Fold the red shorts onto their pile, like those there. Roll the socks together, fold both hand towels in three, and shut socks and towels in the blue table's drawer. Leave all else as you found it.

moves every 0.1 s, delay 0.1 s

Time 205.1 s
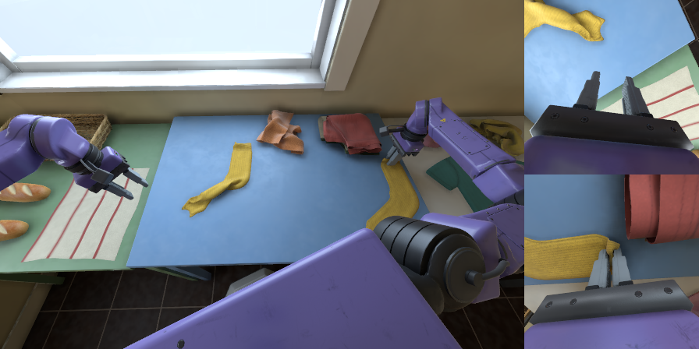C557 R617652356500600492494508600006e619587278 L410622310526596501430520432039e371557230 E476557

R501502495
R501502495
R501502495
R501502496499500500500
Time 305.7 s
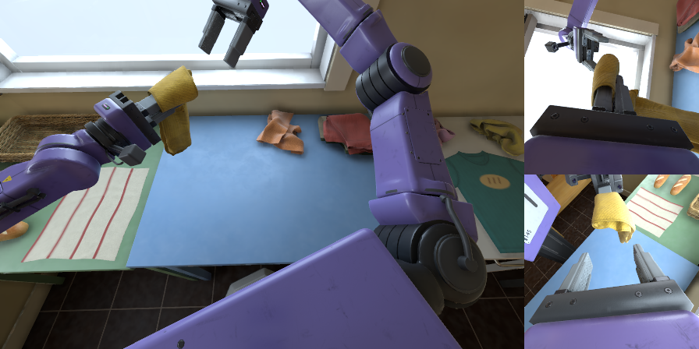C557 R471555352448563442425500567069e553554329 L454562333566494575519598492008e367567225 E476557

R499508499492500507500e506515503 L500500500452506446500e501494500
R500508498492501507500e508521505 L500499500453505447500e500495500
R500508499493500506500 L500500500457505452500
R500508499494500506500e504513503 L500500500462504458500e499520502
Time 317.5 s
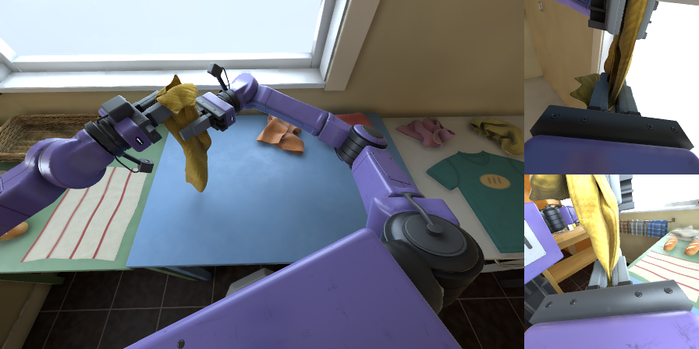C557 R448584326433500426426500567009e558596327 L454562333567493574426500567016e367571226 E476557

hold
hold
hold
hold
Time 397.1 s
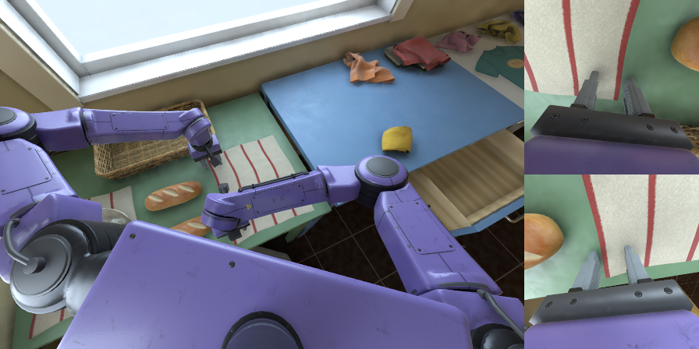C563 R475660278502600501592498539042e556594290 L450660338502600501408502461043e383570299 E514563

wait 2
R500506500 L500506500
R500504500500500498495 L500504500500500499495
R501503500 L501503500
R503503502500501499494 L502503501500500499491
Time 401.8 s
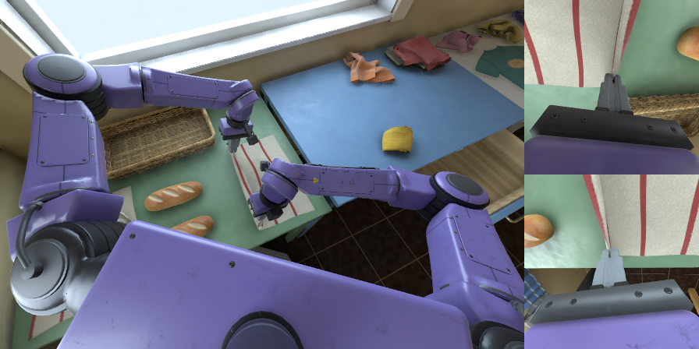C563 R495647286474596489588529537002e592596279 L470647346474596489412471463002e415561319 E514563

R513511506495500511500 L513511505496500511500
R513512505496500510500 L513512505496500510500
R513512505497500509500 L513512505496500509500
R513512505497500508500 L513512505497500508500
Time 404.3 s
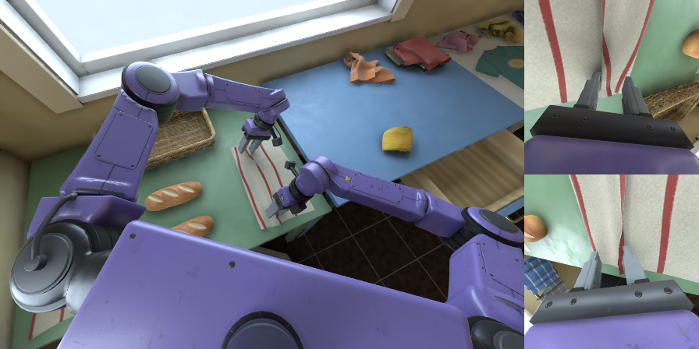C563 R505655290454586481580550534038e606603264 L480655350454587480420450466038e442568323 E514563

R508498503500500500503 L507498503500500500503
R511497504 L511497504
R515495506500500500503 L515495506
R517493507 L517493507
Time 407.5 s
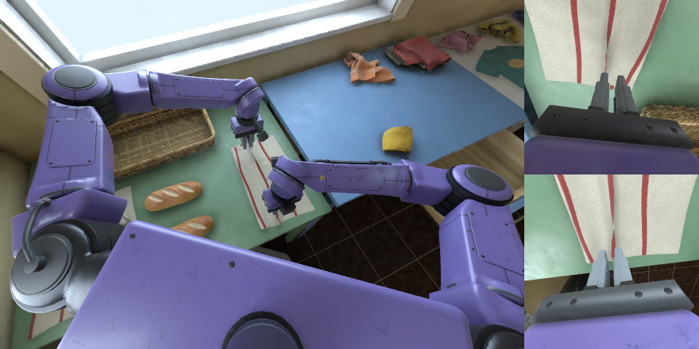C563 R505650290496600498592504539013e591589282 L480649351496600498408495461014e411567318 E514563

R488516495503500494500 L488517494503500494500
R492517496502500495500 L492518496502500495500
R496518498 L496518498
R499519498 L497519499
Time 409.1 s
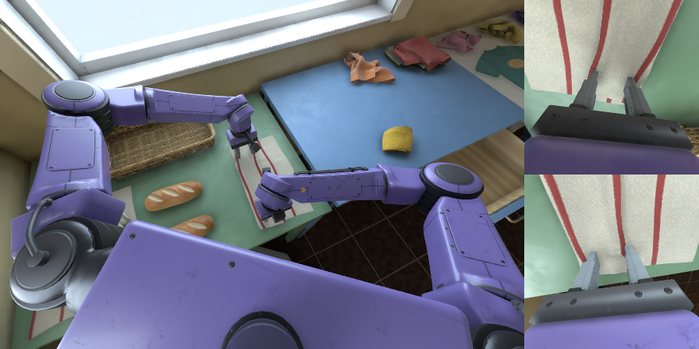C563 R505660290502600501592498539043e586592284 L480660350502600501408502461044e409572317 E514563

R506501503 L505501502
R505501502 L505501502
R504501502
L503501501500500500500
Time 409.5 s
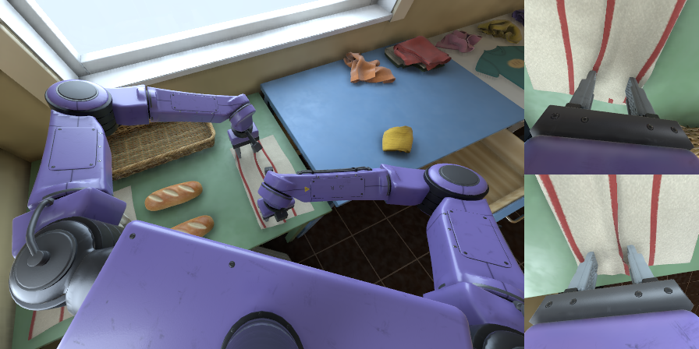C563 R506660291502600501592498539050e588592283 L481660351502600501408502461050e410572318 E514563

hold
hold
hold
R501497501 L500497501500500500497
R501492501500500501496 L501493501500500501496
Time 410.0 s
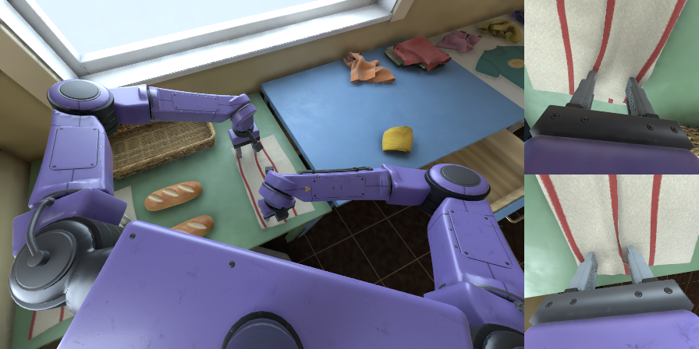C563 R506660291502600501592498539050e588592283 L481660351502600501408502461050e410572318 E514563

R503486501 L503486501499500502500
R505480502499500502500 L506480502499500502497
R510477503 L511476504
R515476506499500501497 L515476506
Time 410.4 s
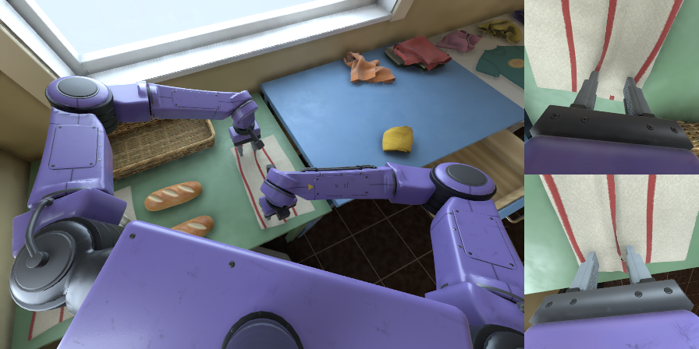C563 R507655291500600500592500539046e591589282 L482655351500600500408500461043e412569318 E514563

R519481508 L520481508
R522489510 L523489510
R525495512500500501500 L526496511500500501500
R527499514 L528499513
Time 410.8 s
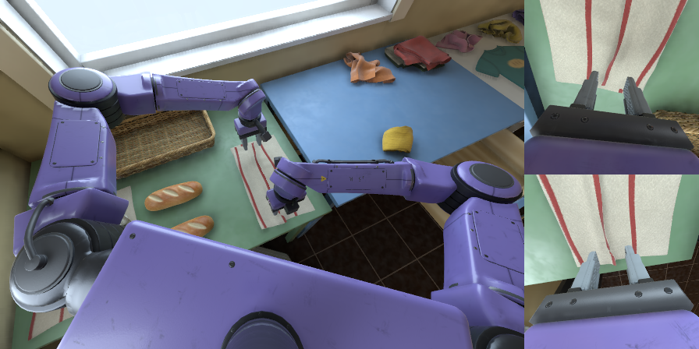C563 R513650294499600500592501539043e597585280 L488650354500600500408500461043e418568320 E514563

R529502515499500501500 L530501513499500502500
R529503516499500501500 L530502513
R528504515499500501500 L529503513
R526505514499500502500 L527505512500500501500
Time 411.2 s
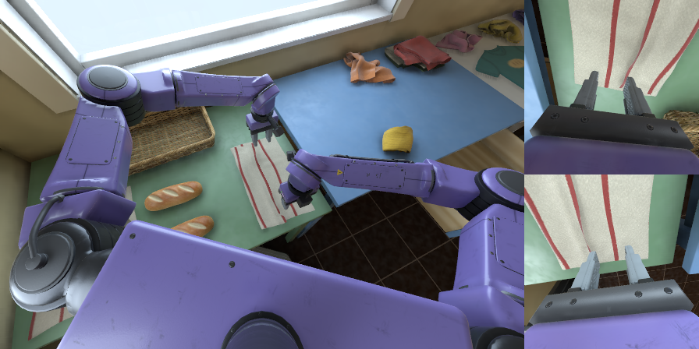C563 R522650298498600499592502539043e604584275 L497650358498600499408497461043e429569322 E514563

R524510512 L524510511500500501500
R521516509e512508486 L521516509
R515521506 L515520507
R509522503 L509522504
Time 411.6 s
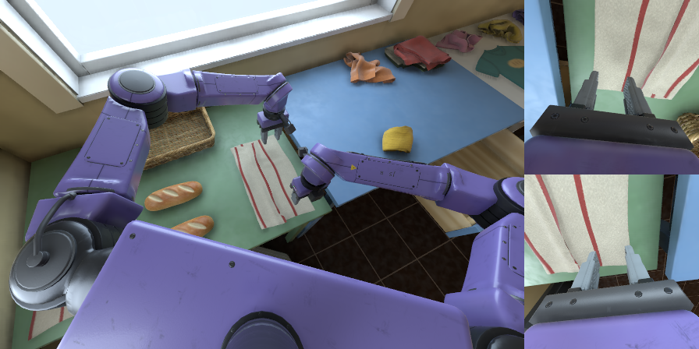C563 R529654302496600498592504539043e608586270 L505653361497600498408496461043e439572323 E514563

R504520502 L504521502
R501516501 L501517501
R500510500 L500511500
L500505500
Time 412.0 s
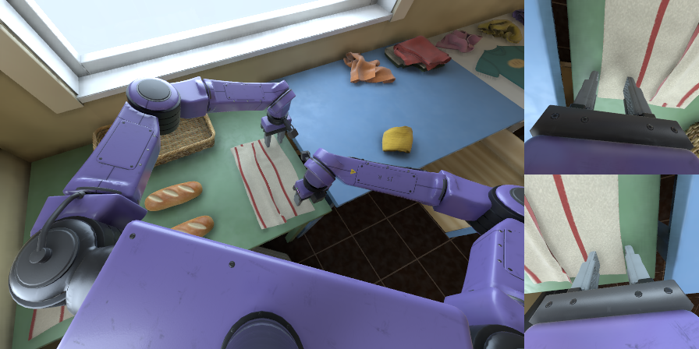C563 R531660303497600498592504539043e608588270 L507660362497600498408496461043e441576323 E514563

hold
hold
hold
R500502500500500500493 L500502500500500501494
R499502499 L499502499
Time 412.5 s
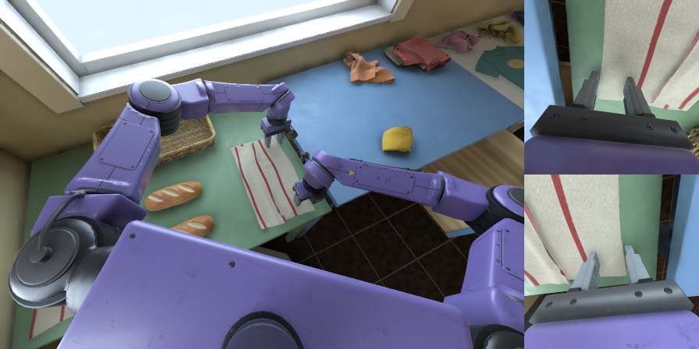C563 R531660303497600499592503539043e608588270 L507660363497600499408497461043e441576323 E514563

R498502499500500500494 L498502499499500501494
R496502498 L496502498
R495502497499500501492 L495502498499500500495
R494502497 L494502497
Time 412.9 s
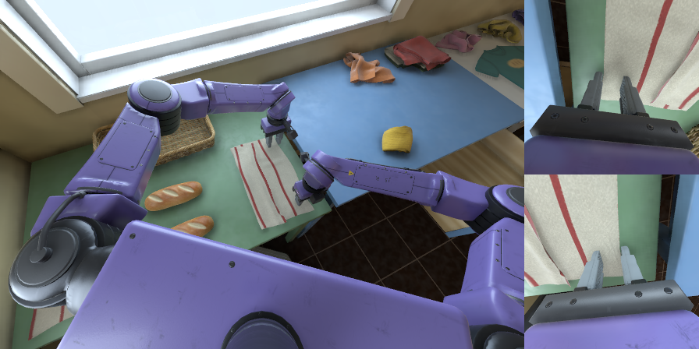C563 R531660303498600499592502539032e607588270 L507660362497600499408497461031e441576323 E514563

R495502498500500501497 L494502498500500500493
R494502497 L494502498
R494502497500500500493 L495502498500500501495
R494502497 L495502498
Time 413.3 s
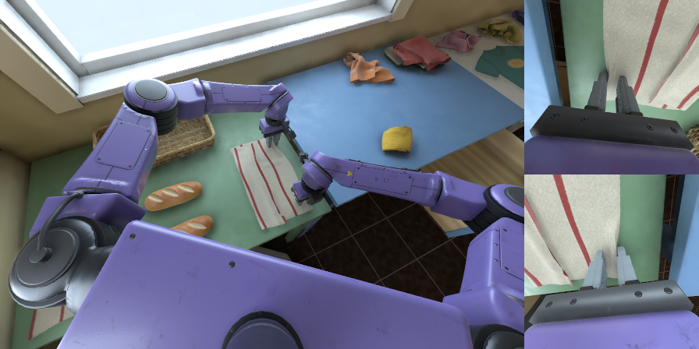C563 R530660303497600499592503539021e607589271 L505660362497600499408497461020e439576323 E514563

R496502498499500500496 L496502498500500500495
R496502498 L496502499
R496502498500500500497 L496502499500500500497
R495502498500500500500 L495502499
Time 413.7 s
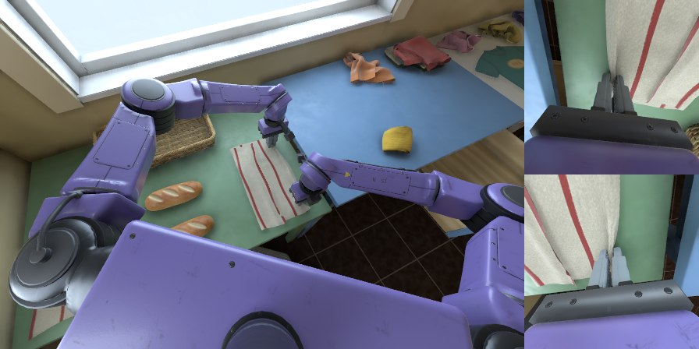C563 R528660302497600499592503539007e606589272 L504660361497600499408497461007e437575323 E514563

R496502498 L495502498
R496502498 L495502498
R496502498 L496502498
L496502499
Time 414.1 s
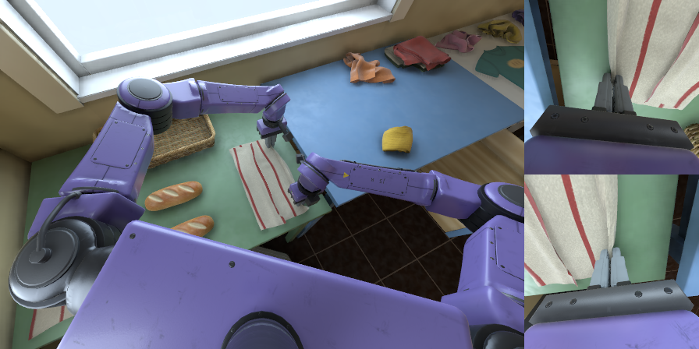C563 R527660301497600499592503539007e605589272 L503660361497600499408497461007e436575323 E514563

R497502499
hold
hold
hold
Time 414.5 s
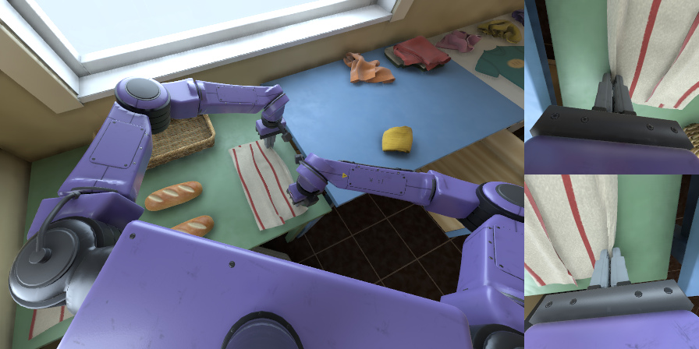C563 R526660301497600499592503539007e605589272 L502660360497600499408497461007e435575323 E514563

R499500500 L498500500
R497498499500500499500 L497498499500500499500e494501500
R496494498501500498500 L495494499500500498500e487499499
R494489497501500497500 L494490498501500497500e483498499
R492486497502500496500 L492486497502500496500
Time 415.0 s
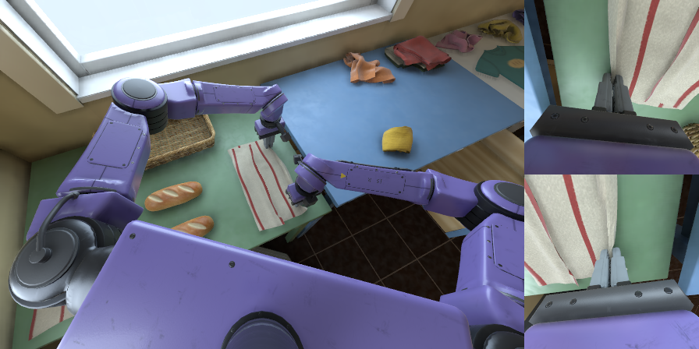C563 R525659300499600499592502539007e604588273 L501659360498600499408498461007e433575322 E514563

R491485496502500496500 L492484496502500495500
R490485496502500495500 L491484496502500495500
R489485496502500494500 L489485496502500495500
R488485495502500494500 L488486495502500495500
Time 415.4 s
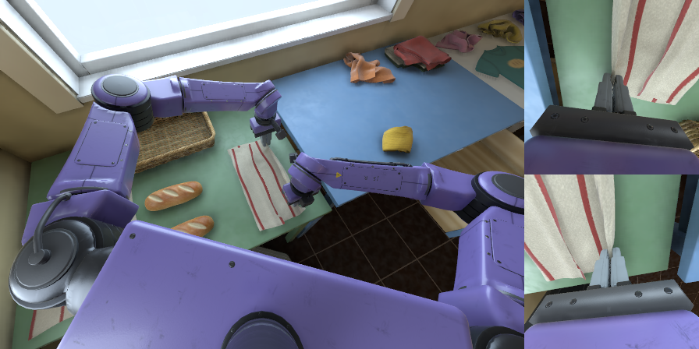C563 R522654299504600502592496539007e600585277 L498654358504600502408504461007e425572322 E514563

R488486495502500494500 L488486495502500494500
R488487494503500493500 L488487494503500493500
R487488495503500493500 L488488495503500492500
R487489494504500492500 L487489494503500492500
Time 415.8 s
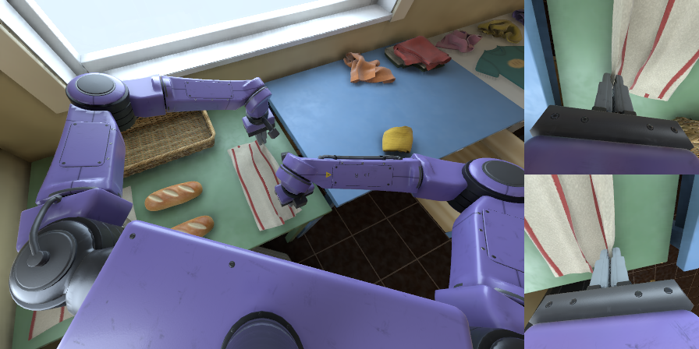C563 R519650297511599505591488539007e594582282 L494650357511599505408512461007e416571320 E514563

R486490494504500491500 L486490494503500491500
R486492494504500490500 L485493494504500491500
R486494494504500489500 L485495494504500490500
R486498494505500489500 L486499494505500489500
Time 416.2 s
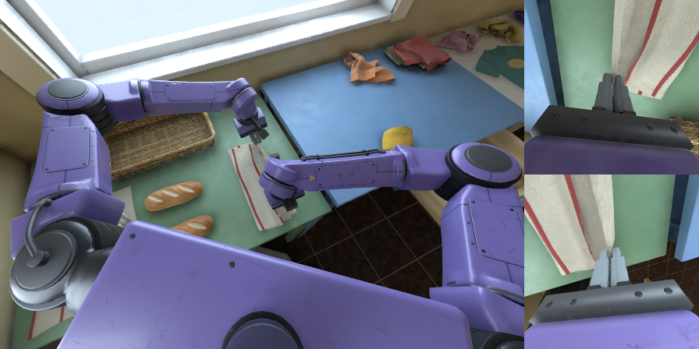C563 R514647296521597509590477538007e585577287 L490647355521597509410523462007e405571315 E514563

R486502494505500488500 L486502494505500488500
R486506494505500487500 L486506494505500487500
R486508494505500487500 L486508494505500487500
R487509494505500487500 L487510494505500487500
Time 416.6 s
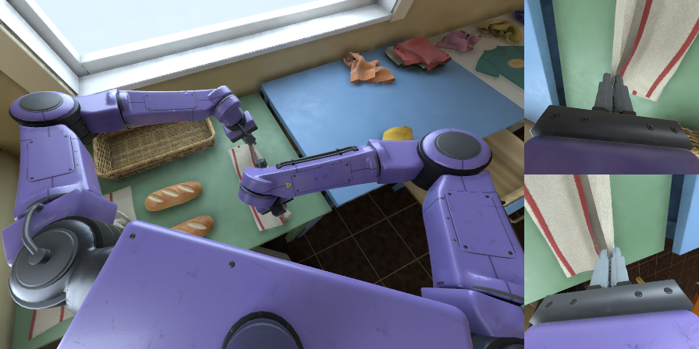C563 R510648294534593514586463536007e572575292 L485648353534593514414537464007e395574309 E514563

R487509495505500488500 L487510494505500488500
R488510495505500489500 L488510495505500489500
R488510495505500490500 L488510495504500489500
R489511495504500491500 L489510495504500490495
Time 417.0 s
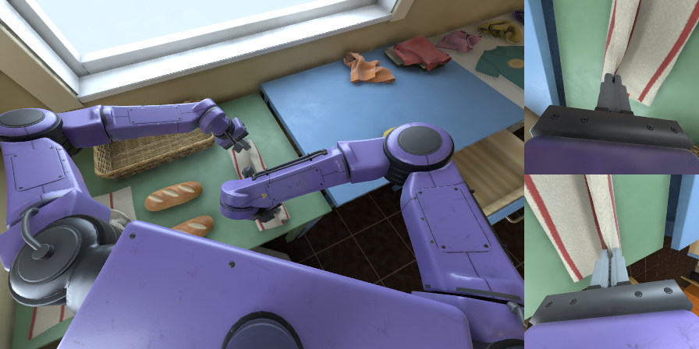C563 R506651292546587519580450534007e558574293 L482651352545587519420549466002e387577302 E514563

R490510496504500492500 L490510495503500491500
R492509497503500493500 L493509497503500493500
R494506497503500495500 L494507498502500495500
R497504498 L497504499502500497500
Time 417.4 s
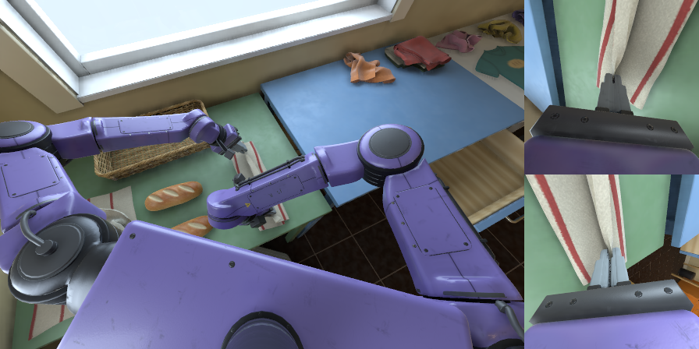C563 R503654291553582522575442532007e549575293 L479654350553582522424557468002e383579298 E514563

L498502499
hold
hold
hold
hold
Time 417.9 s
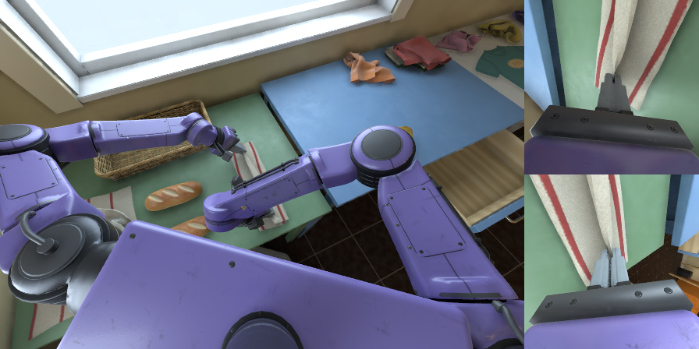C563 R503655291554581523575442531007e548575292 L478655350554581523425559469002e382579297 E514563

R498501499 L499501499
R497502499 L497502499
R496502498 L496502498
R496501498500500499509 L495501498500500500514
R497499498 L497499498
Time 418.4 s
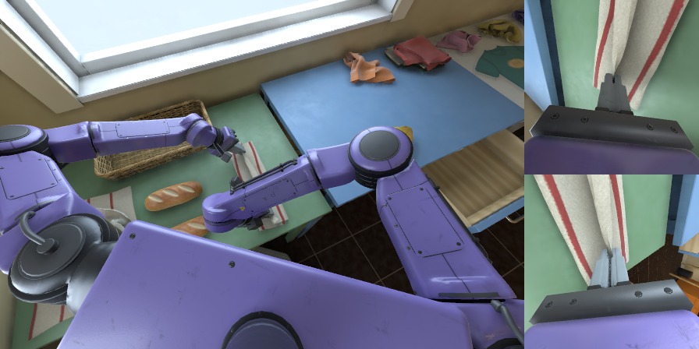C563 R502655290554581523575441531016e547576292 L477655350554581523425559469016e382579296 E514563

R498498499500500500514 L498498499500500500514
R499497500 L500497500
R500496500500500500510 L500496500500500500510
R500496500 L500496500
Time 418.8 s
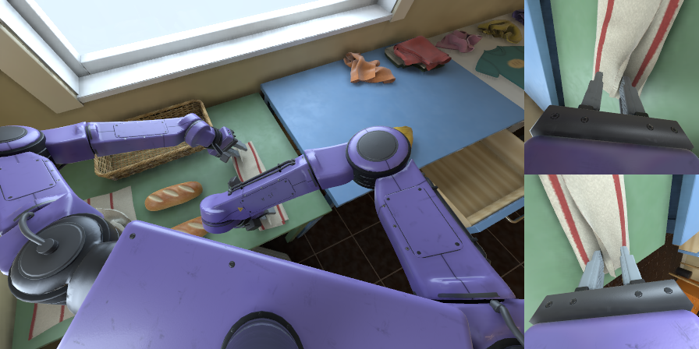C563 R501655290554581523575441531040e546575292 L477655349554581523425559469040e381579295 E514563

R499496500 L499496499
R497495499499500502500 L496495498499500501500
R494494497498500504500 L494494497498500503500
R491492496497500506500 L491492497497500506500
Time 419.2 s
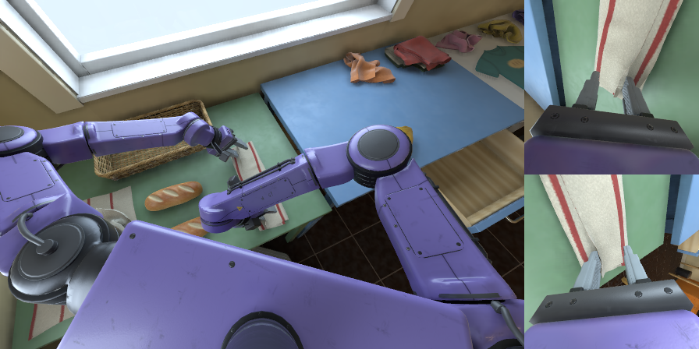C563 R501653290554581523575442531040e546575292 L476653349554581523425558469040e381578295 E514563

R490491495496500508500 L490491496496500509497
R490490496495500511500 L490489496496500512500
R492489496495500514493 L492489496494500514495
R495489498494500517500 L495489498493500516500
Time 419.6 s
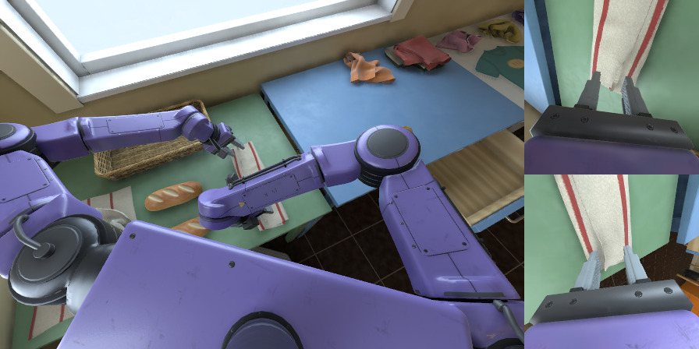C563 R497650288544588518581452534035e552575293 L473650348544588519419548466032e381576296 E514563

R498490499493500518493 L498490499492500518496
R501492500492500518500 L501491500492500518500
R503493501493500517500 L504492501493500518500
R504495502494500514500 L504494502494500515500
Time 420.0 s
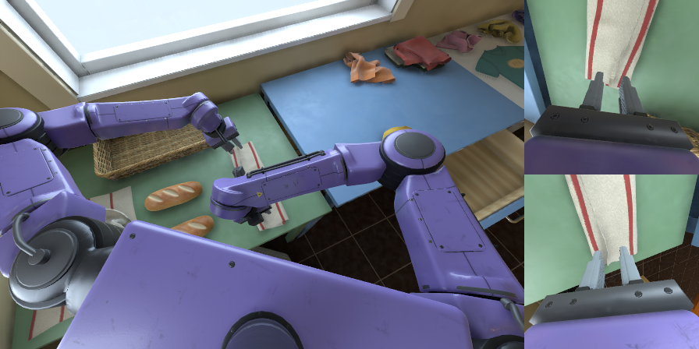C563 R496647288528595512588470537028e561578293 L472648348528595512412531463028e385573300 E514563

R505496502496500511500 L505495501496500511500e520496518
R504498501497500507500 L503497501497500507500
R502499500498500503497 L502499500499500503497
R500499500499500501497
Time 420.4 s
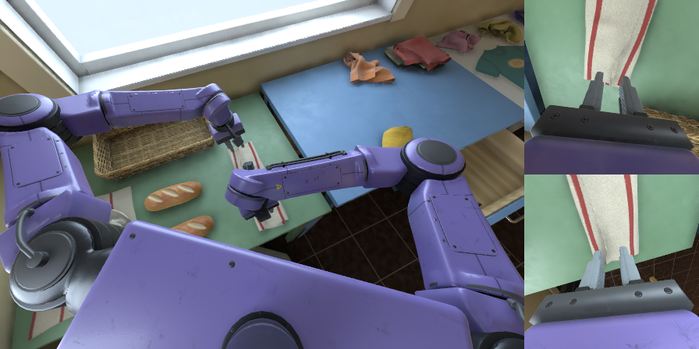C563 R498646289516598507591482538028e571582291 L473646348516598507409518462028e391571307 E514563

L500500500
R500500500 L500499500500500500500
hold
hold
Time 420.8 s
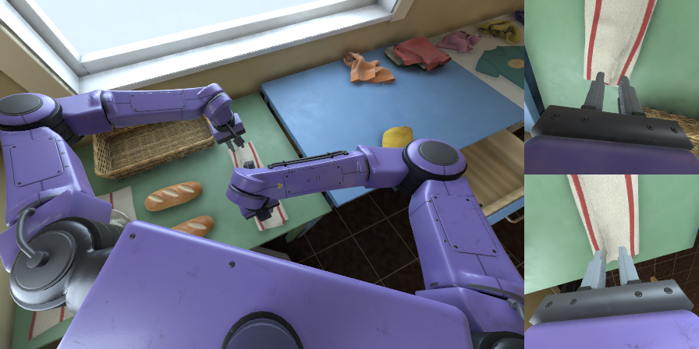C563 R498646289516598507591483538025e572582291 L473646348516598507409517462025e392571307 E514563

hold
R502501501500500501500 L502501501499500501500
R505502502499500503495 L505503502499500503495
R508504503498500505500e520512493 L509505504498500505500
R511506504497500507495 L512507505497500507494
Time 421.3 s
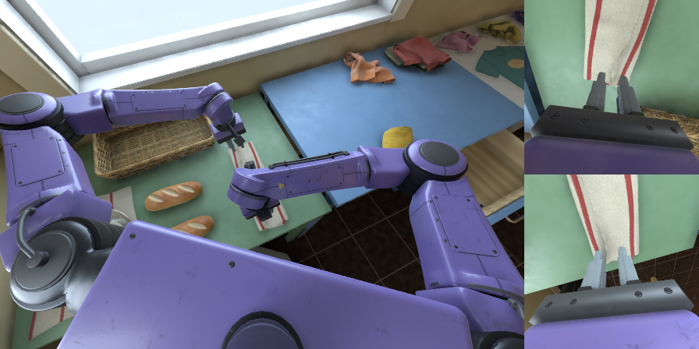C563 R498646289515599507591483538020e574583290 L474646348515599506409516462020e394571308 E514563

R513509505496500509500 L513509505496500509500
R513511505496500510497 L513511505496500510500
R512514505496500509500 L512513504496500509500
R511515504497500508500 L511514504497500508500
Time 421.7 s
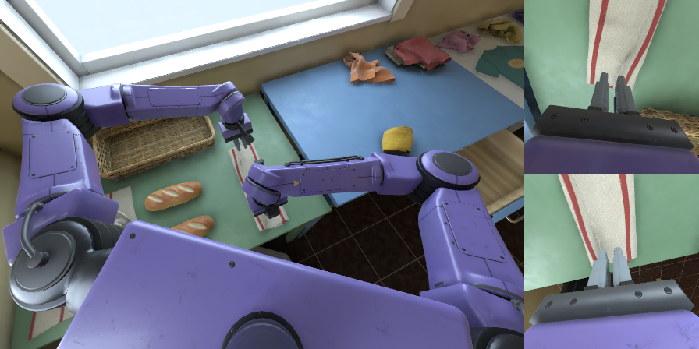C563 R502649290507600503592493539012e582587287 L478649350507600502408507461014e401571313 E514563

R509517504498500506500 L508516503498500506500
R506518503 L506518502499500504497
R504519502499500502500 L504519501
R502518500 L502518501
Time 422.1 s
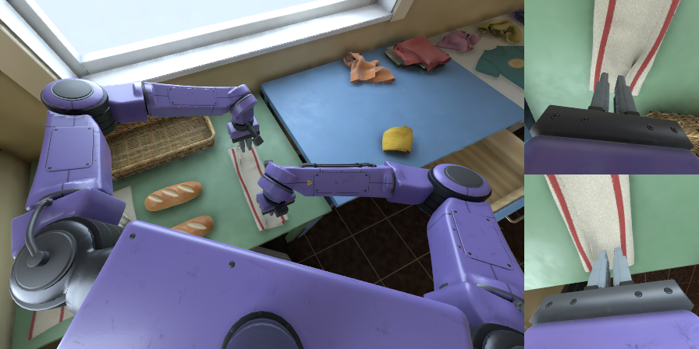C563 R505654292499600500592501539012e588592283 L480654351499600499408499461011e409572317 E514563

R501515500 L501515500
R500512500500500500507 L499511500500500500508
R498507499 L498507499
R497504499500500500508 L497503498500500500507
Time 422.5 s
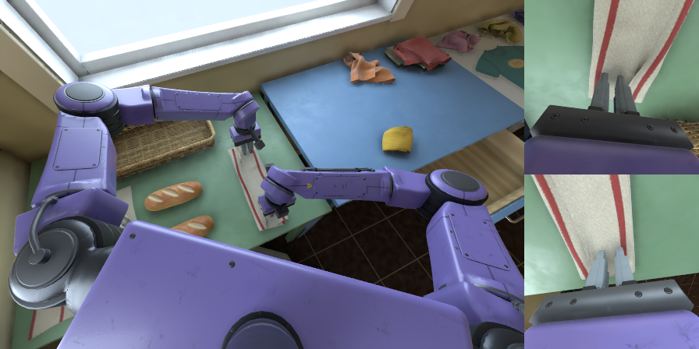C563 R505659292498600499592502539019e589595281 L481659351498600499408498461019e411574318 E514563

R495501498 L495501498
R495500498500500500507 L495501498500500500507
R494500498 L494501498
R495500498500500500507 L494501498500500500507
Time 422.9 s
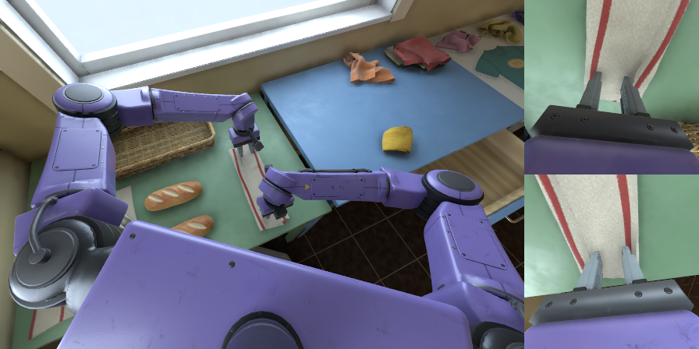C563 R504660292498600499592502539034e588595282 L480660351498600499408498461033e410574318 E514563

R495500498 L494501498
R495500497500500500507 L494501498500500500507
R495500497 L495500497
R495500498 L495501497
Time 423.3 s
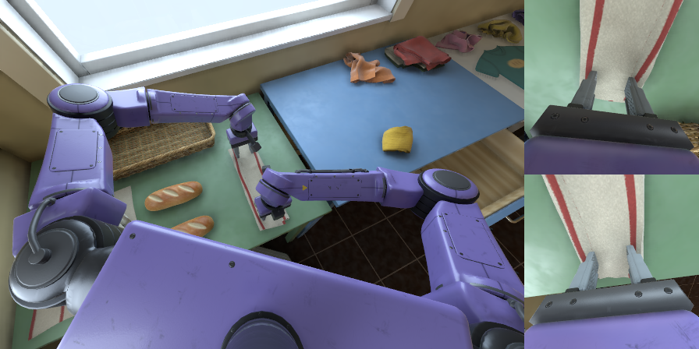C563 R502660291498600499592502539048e586596283 L478660350499600500408499461048e408574317 E514563

R496500499
hold
hold
L499500500
